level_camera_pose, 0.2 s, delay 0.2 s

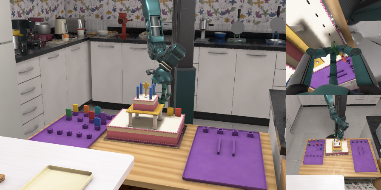R 95 507 1581, 1 100 7, 97 -3 25, 6, tips 0 -9 149, 15 8 153, -7 4 149. Base. Camera 653, 0 29 96, 100 -1 0
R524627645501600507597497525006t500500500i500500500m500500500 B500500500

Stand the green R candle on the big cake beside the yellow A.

R525630645502600507597496525000t500503498i484491491m505497497
